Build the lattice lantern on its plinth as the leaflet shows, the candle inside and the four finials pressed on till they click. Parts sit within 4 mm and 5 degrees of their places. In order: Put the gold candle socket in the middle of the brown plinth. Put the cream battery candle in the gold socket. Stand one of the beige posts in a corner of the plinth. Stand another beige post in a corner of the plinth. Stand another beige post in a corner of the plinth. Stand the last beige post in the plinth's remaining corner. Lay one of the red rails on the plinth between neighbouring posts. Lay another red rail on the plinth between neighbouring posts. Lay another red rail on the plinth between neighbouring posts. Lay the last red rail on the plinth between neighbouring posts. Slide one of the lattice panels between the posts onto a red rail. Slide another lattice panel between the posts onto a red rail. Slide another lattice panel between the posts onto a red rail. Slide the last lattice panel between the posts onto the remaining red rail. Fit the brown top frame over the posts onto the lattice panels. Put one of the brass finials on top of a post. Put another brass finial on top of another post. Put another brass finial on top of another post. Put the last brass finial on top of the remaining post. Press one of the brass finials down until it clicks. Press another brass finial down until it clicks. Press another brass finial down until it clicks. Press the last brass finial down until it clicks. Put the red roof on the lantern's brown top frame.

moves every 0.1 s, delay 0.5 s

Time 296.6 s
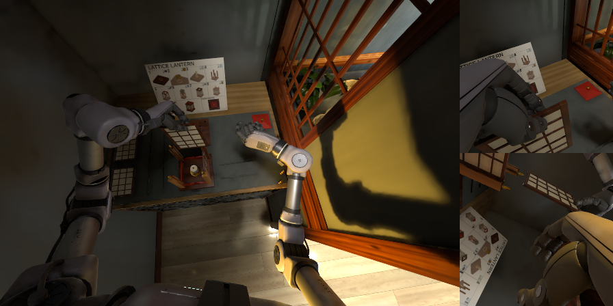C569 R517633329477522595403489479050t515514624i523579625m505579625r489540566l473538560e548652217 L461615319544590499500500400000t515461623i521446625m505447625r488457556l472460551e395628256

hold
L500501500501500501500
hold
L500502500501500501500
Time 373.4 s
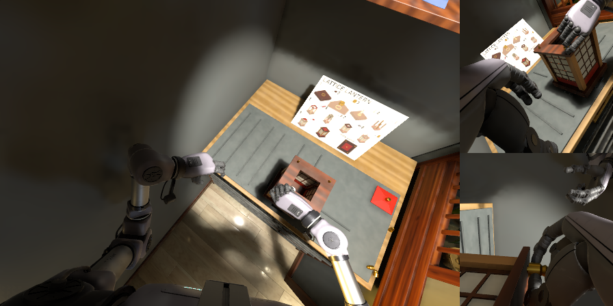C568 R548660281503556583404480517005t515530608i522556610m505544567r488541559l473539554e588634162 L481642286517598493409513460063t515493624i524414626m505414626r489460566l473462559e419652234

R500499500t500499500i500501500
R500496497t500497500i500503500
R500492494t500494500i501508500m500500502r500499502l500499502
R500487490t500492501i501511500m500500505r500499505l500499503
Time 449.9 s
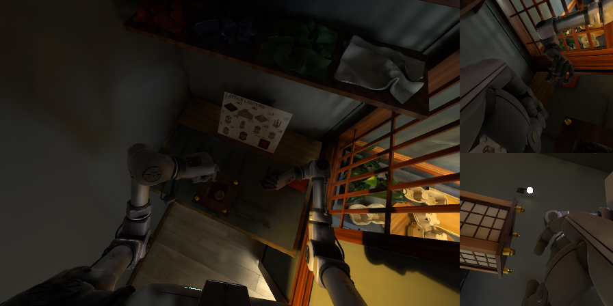C568 R538678295416535542449477417020t516522608i523571610m505543574r489540566l473537559e575644222 L485636284517598493409513460000t523454582i521451625m505456575r489460571l473463564e422646232

L530550510505509492500
L531551508507509492500
L529550506508507494500
L522542504507505496500
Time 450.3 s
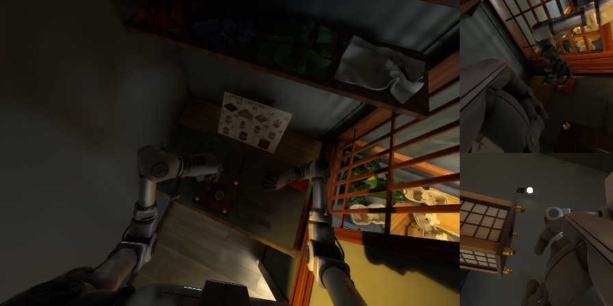C568 R538678295416535542449477417020t516522608i523571610m505543574r489540566l473537559e575645221 L489643286522597491408517466000t521456581i520453624m505456574r489460566l473463560e427648229

L513530502505503498500
L506517501
L502507501
L500502500501500500500
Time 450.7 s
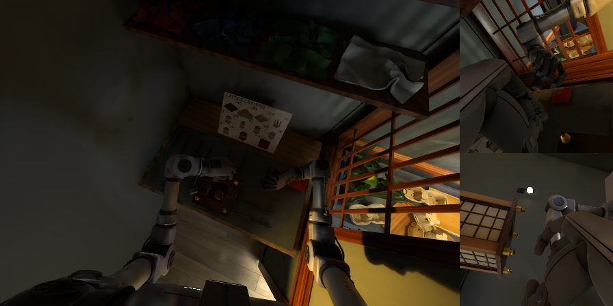C568 R538678295416535542449477417020t516522608i523571610m505543574r489540566l473537559e575644222 L503665290532594494407531481000t521456580i520454624m505456574r489460566l473463560e442650220

hold
L500499500
hold
hold
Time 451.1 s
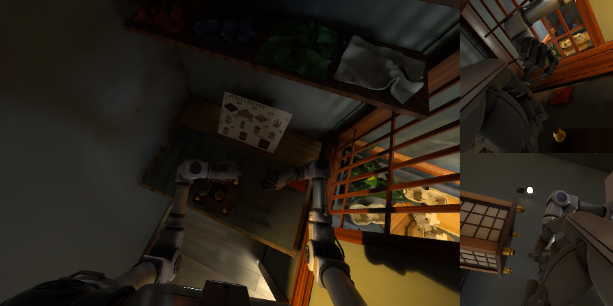C568 R538678295416535542449477417020t516522608i523571610m505543574r489540566l473537559e575644222 L508676291534594498407534486000t521456580i520454624m505456574r489460566l473463560e448650217

hold
L500499501
hold
hold
hold
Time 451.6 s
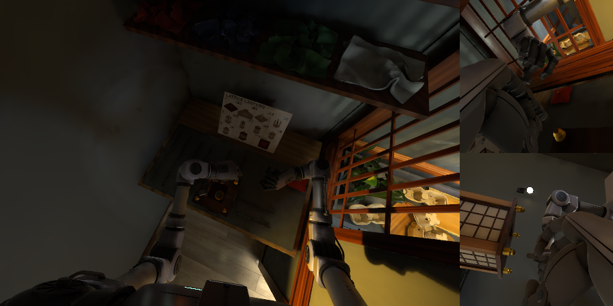C568 R538678295416535542449477417020t516522608i523571610m505543574r489540566l473537559e575644222 L508676291534594499407534487000t521456580i520454624m505456574r489460566l473463560e448650217

L500503500
L500506500
L500509499
L500512499
L500514500
L500514500
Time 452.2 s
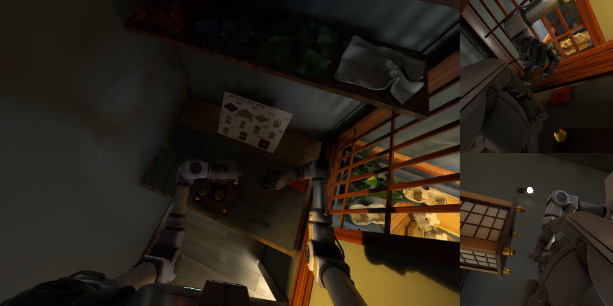C568 R538678295416535542449477417020t516522608i523571610m505543574r489540566l473537559e575644222 L508676291535594499407534487000t521456580i520454624m505456574r489460566l473463560e448650217

L500513500
L500512500
L499512499
hold
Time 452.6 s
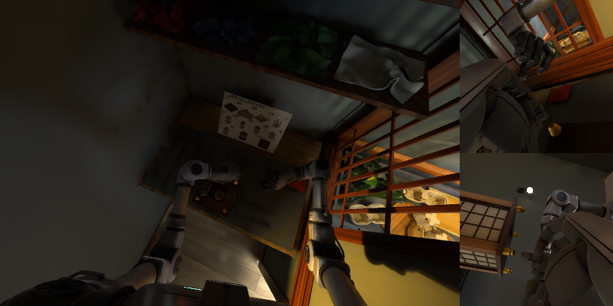C568 R538678295416535542449477417020t516522608i523571610m505543574r489540566l473537559e575644222 L508681291535594498407534487000t521456580i520454624m505456574r489460566l473463560e448650217

L499505497
L499498498
L496488500
L490480504i500499500
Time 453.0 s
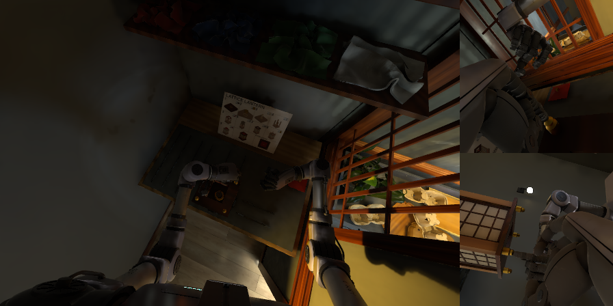C568 R538678296416535542449477417020t516522608i523571610m505543574r489540566l473537559e575645221 L508684292536593499407535487000t521456580i520454624m505456574r489460566l473463560e448650217

L475483511
L461490516
L450496520
L447500522i500498501
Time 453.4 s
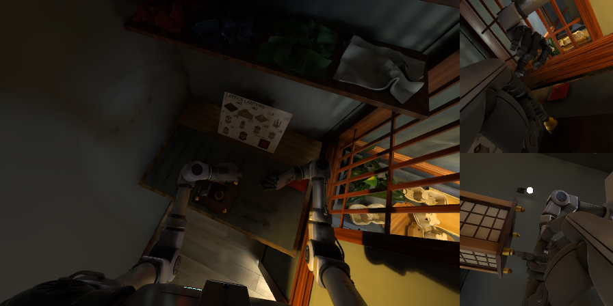C568 R538678295416535542449477417020t516522608i523571610m505543574r489540566l473537559e575644222 L508683291535594498407534487000t521456580i520453624m505456574r489460566l473463560e447650217

L454503520
L467506515
L481511508
L493513503
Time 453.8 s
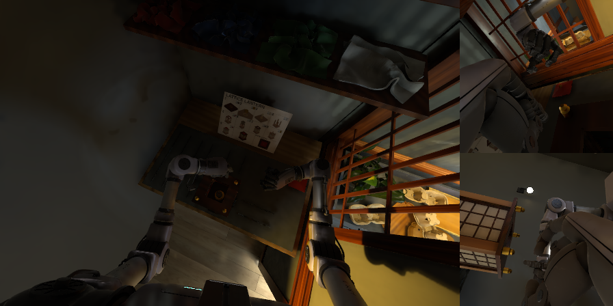C568 R538678295416535542449477417020t516522608i523571610m505543574r489540566l473537559e575644221 L498677296534594499407534487000t521456580i520455624m505456574r489460566l473463560e437650222

L499515500
L500514500
L500513500
L500512500
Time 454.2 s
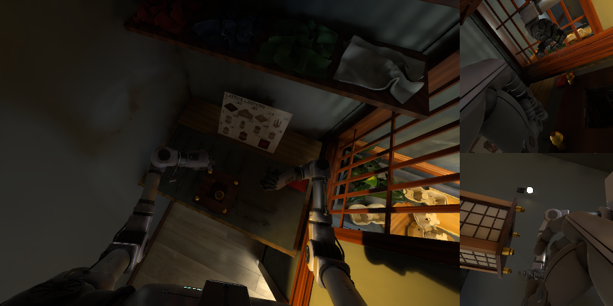C568 R538678295416535542449477417020t516522608i523571610m505543574r489540566l473537559e575644221 L478678304535594498407534487000t521456580i520453625m505456574r489460566l473463560e420646229

L500511498
L500509497
L500501497i500501500
L499493496
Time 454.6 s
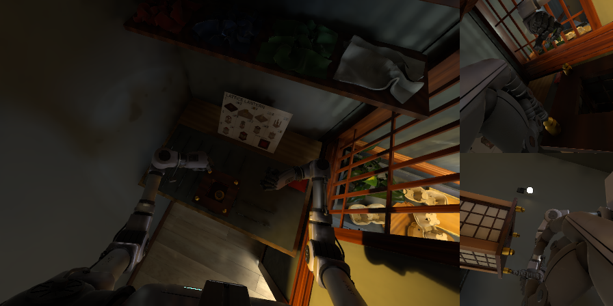C568 R538678295416535542449477417020t516522608i523571610m505543574r489540566l473537559e575644221 L476683305535594499407535487000t521456580i520453625m505456574r489460566l473463560e420646229

L496485491
L492481484
L486486468500499500500
L480494454
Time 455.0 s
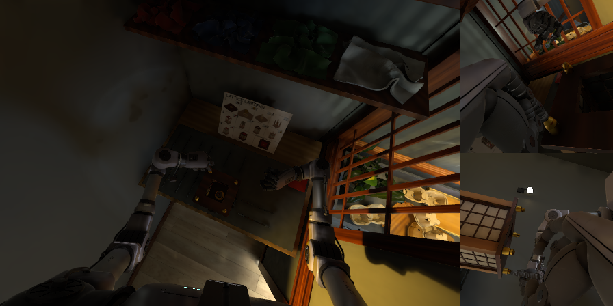C568 R538678296416535542449477417020t516522608i523571610m505543574r489540566l473537559e575645221 L476684305535594499407535487000t521456580i520453625m505456574r489460566l473463560e421646230

L478498447
L479499449
L484500459
L490500474
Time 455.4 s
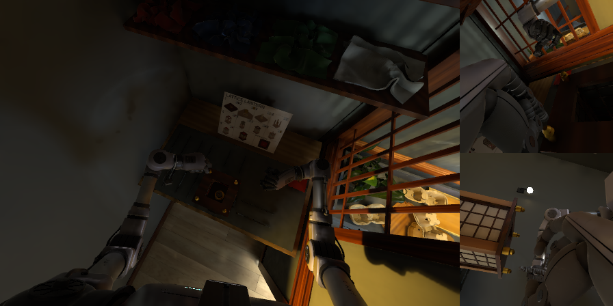C568 R538678296416535542449477417020t516522608i523571610m505543574r489540566l473537559e575644221 L473677300534594499407534486000t521456580i520453624m505456574r489460566l473463560e416645226

L496499489500501499500
L498500496
hold
hold
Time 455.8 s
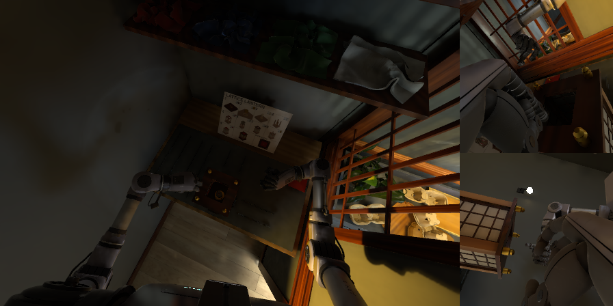C568 R538678295416535542449477417020t516522608i523571610m505543574r489540566l473537559e575644222 L464676277534594499407534486000t521456580i520453624m505456574r489460566l473463560e400638206

hold
hold
hold
L500501500
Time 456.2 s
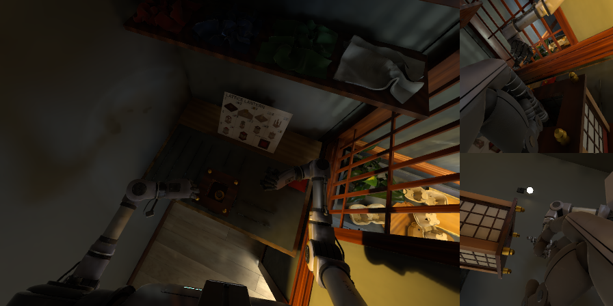C568 R538678295416535542449477417020t516522608i523571610m505543574r489540566l473537559e575644222 L462676273535594499407534486000t521456580i520453624m505456574r489460566l473463560e395634200

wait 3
L500503500
L500505500
L500509500
L500512500
